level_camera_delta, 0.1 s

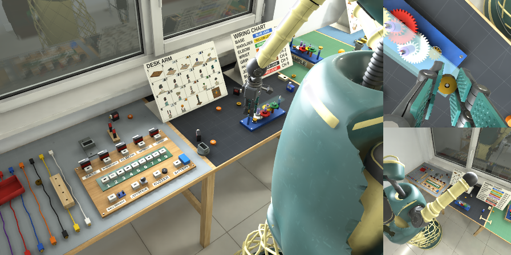R 276 915 1156, 0 100 0, -51 0 -86, 21. Base. Camera 1017, 0 66 75, 100 0 0

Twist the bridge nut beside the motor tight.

R500500500500490500479 B500500500
